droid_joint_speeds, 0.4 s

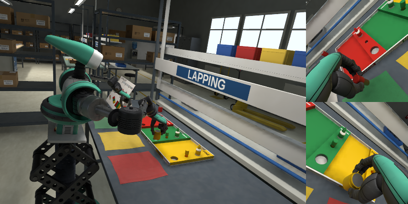R joints 101 67 -96 129 55 -72 71, 469 -195 977, 0 1 -100, 100 -5 0, 35, tips 15 20 124, 24 70 126, 6 70 126, -10 42 56, -22 42 51. L joints 67 89 -60 140 63 -66 51, 405 248 988, -1 0 -100, -99 11 1, 14, tips 15 -29 124, 23 -57 125, 6 -59 126, -10 -43 56, -22 -42 51. Torso joints 261. Base. Camera -89 -1207 1491, 43 86 -27, 90 -42 11

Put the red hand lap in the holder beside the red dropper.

[0.00, 0.00, 0.00, 0.00, 0.00, 0.00, 0.00, 0.79, -0.002, 0.000, 0.001, 0.000, -0.003, -0.002, 0.000, 0.000, 0.000, 0.001, 0.003, -0.003, 0.000, 0.000, 0.000, 0.00, -0.01, 0.00, 0.00, 0.00, -0.01, 0.00, 1.00, 0.000, 0.000, 0.000, 0.000, 0.000, 0.000, 0.000, 0.000, 0.000, 0.000, 0.000, 0.000, 0.000, 0.000, 0.000, 0.000, 0.029, -0.036, 0.043]
